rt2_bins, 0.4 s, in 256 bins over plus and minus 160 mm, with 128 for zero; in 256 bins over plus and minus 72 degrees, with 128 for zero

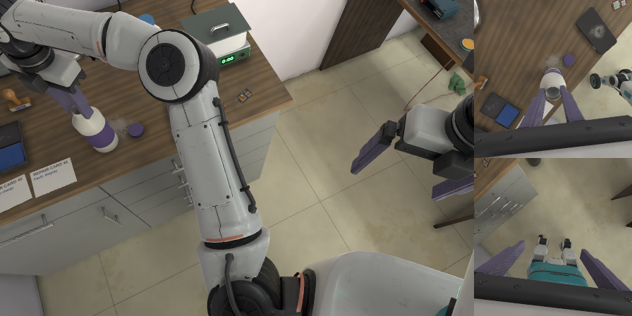R 301 52 291, 0 0 -100, 0 -100 0, 128. L 290 711 166, -1 0 -100, 0 -100 0, 34. Camera 50 269 765, 38 10 -92, 32 -95 3

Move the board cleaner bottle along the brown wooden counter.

0 132 131 125 129 125 130 48 129 128 132 128 128 128 208
